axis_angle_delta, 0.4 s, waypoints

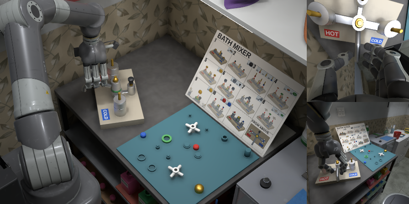R 491 434 140, -7 -3 -100, -39 -92 5, 30, tips 0 -27 175, 30 25 178, 0 26 178, -30 26 178. Base. Camera -219 -719 1343, 47 53 -71, 75 -66 0

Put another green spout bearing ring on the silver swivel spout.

position: 0.0 0.0 3.3; rotation: -0.45 0.89 -0.08 0.1; gripper: 3.0; thumb: 0.0 -0.1 0.0; index: 0.0 0.0 0.0; middle: 0.0 0.0 -0.1; ring: 0.0 0.0 -0.1
base: 0.0 0.0 0.0
